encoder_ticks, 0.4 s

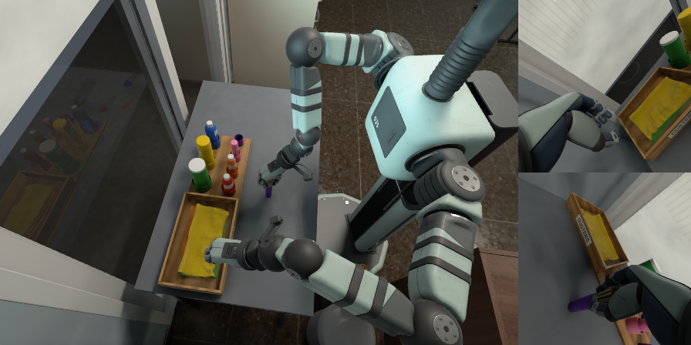R joints 114 -11 39 117 41 35 16, 421 2 84, 0 -1 -100, 97 23 0, 16, tips 13 24 104, 18 52 105, 3 53 106, -10 47 103. L joints 100 65 87 105 54 13 -68, 563 277 257, 13 -5 -99, -96 25 -14, 24, tips 12 -21 104, 17 -58 105, 3 -58 105, -10 -58 102. Torso joints 805. Base. Camera 500 461 971, -5 -50 -87, -100 7 1
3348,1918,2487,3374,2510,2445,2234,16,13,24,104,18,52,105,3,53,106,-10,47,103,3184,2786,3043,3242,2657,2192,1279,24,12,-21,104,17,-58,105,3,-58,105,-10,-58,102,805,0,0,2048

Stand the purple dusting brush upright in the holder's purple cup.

3384,1928,2506,3396,2517,2424,2240,2,14,32,103,17,48,104,3,49,104,-10,47,102,3184,2786,3044,3243,2657,2193,1279,25,13,-20,105,17,-58,105,3,-59,106,-10,-57,102,805,0,0,2048
